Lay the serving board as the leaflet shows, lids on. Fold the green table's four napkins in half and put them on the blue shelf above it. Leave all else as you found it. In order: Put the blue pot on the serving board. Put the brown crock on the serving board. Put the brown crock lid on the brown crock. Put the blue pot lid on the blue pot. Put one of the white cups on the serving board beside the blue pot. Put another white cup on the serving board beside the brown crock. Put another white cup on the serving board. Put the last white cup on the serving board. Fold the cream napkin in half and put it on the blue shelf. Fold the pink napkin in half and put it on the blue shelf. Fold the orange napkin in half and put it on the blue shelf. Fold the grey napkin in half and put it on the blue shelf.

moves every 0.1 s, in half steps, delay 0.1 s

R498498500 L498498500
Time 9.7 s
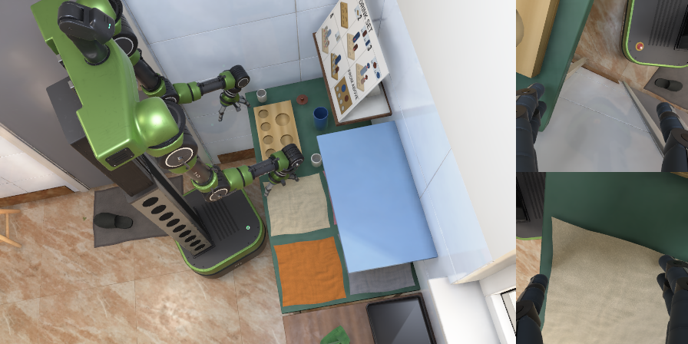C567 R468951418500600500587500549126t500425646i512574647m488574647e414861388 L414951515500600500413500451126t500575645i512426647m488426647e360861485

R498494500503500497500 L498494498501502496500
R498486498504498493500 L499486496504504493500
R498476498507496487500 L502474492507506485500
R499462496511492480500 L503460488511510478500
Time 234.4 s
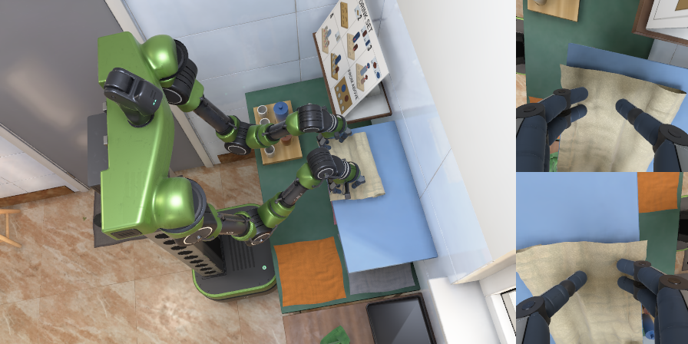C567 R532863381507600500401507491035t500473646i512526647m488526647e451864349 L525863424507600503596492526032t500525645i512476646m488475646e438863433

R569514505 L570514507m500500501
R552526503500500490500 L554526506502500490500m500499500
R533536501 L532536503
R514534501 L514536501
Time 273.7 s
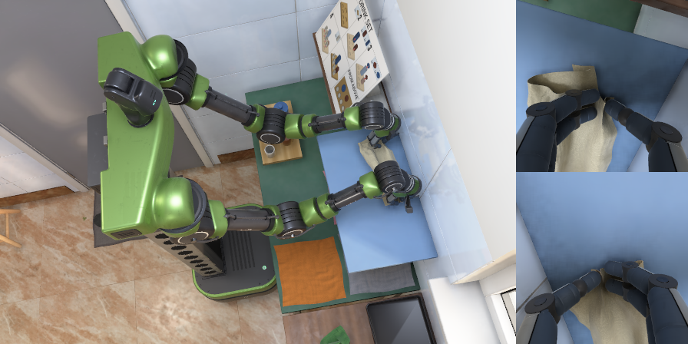C567 R574871370497600500400497492004t500490642i512512644m488511644e480847348 L564871425495600498595505531006t500512642i512489644m488488644e469841432

Ri500502501 L500506502t500503502m500498502
R498508500t500496502i500503501m500504502 Lt500504502i500498502m500498502
Lm500498502
Rm500504502 Li500498501m500497501
R498508500t500494502i500503501m500505502 Lt500504501i500496501m500496501
Rt500495502m500504502 Lt500503501m500497501
R498506500 Lt500503502
Rt500494503i500503502m500505503 Lt500504501i500498501m500497501
Rt500493503m500506503 Lt500500501i500501500m500500501
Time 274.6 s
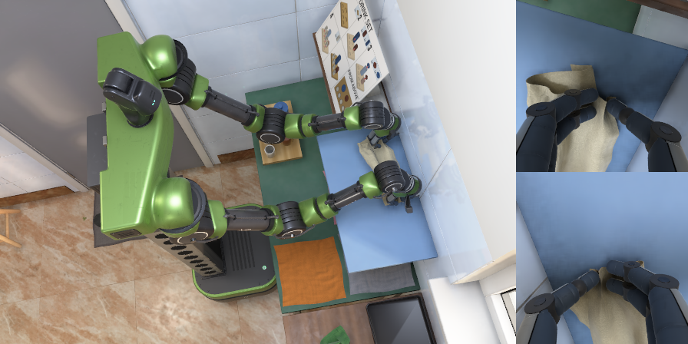C567 R574871370498600500400498492007t500488643i512514645m488512645e480847349 L565870425496600498595504531010t500514644i512487645m488486645e469841432

Rt500493503m500506503 Lt500497499i500504499m500503499
Rt500493502m500506502 Lt500496499i500504499m500504499
Rt500493502i500502501m500506502 Lm500503500
Rt500493502m500506502 Lt500499500i500501500m500500501
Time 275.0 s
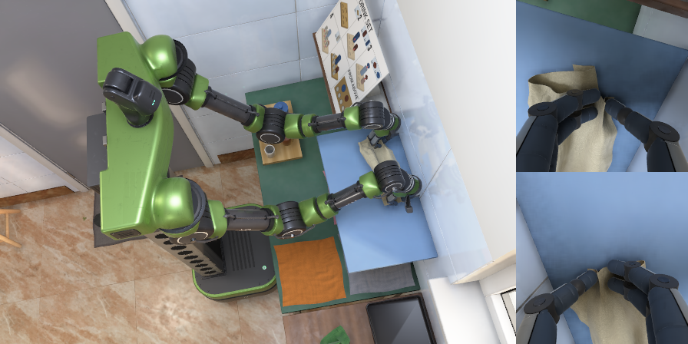C567 R574870370498600500400498492012t500485645i512515647m488514646e480847349 L565870425496600498595505531005t500511643i512490644m488489644e469841432

Rt500493502i500502501m500506502 L498506500t500502501i500499501
Rt500493503 Lm500498501
Rt500502501i500495500m500497501 Lt500497499i500502500m500502500
R498508500t500504501 Lt500489495i500509497m500508497
Rt500505500i500494499m500495500 Lt500481490i500515493m500515494
R496508499t500506500i500494500m500494500 Lt500483491i500514494m500514494
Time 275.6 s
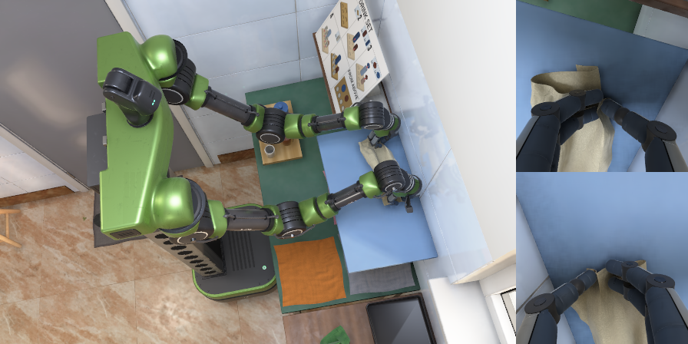C567 R574870370498600500400498492010t500485646i512512647m488513647e480846349 L564871425495600498595505531000t500506641i512493644m488493643e469841432

Rt500506500i500495500m500494500
R494506501t500506500i500495500m500495500
Rt500506500i500494500m500495500 L498506502i500513494
Rt500506500i500494500m500494500
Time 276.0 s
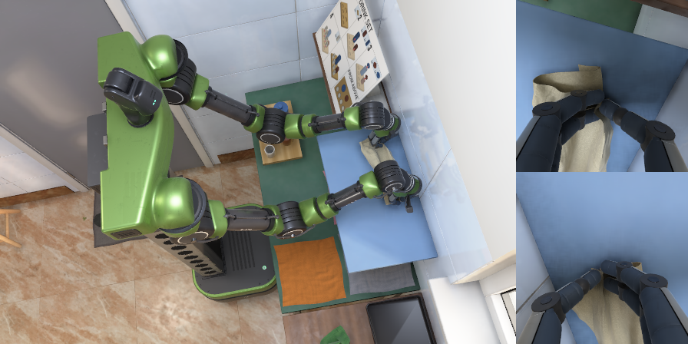C567 R574870370498600500400498492000t500490646i512507647m488508647e480847349 L564871425495600498595505531000t500505641i512494643m488494643e469841432

Rt500505499i500493499
Rt500504498i500496498m500497498
R498508500t500515493i500488494m500489495
Rt500524487i500482490m500482491
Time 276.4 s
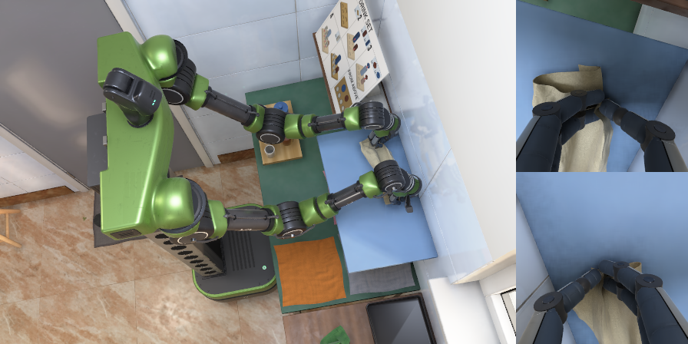C567 R574870370498600500400498492000t500491647i512505648m488507647e480846349 L564871425496600498595505531000t500505641i512494643m488494643e469841432

Rt500529482i500477487m500477488
Rt500528483i500478488
hold
hold
Rt500526484
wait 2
R498500500 L498500502
R496494499 L498494502500498502500
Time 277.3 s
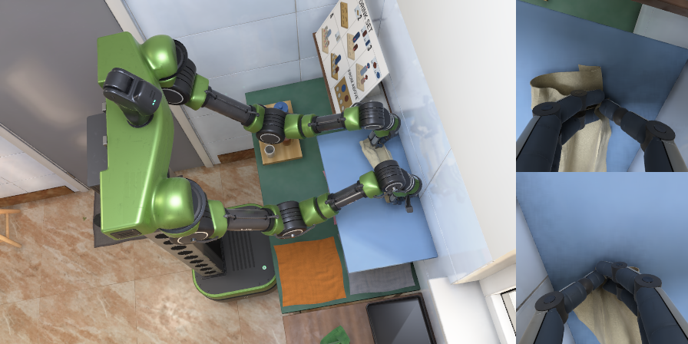C567 R574870370497600500400497492000t500495645i512502646m488506647e480846349 L564871425496600498595505531000t500505641i512494643m488494643e469841432

R496484499498500498500 L498484500500498500500
R494476501499500496500 L496472499
R488466499500502492500m500479489 L490462498503500495500
R482460500500502492500 L484456498504502493500i500513494
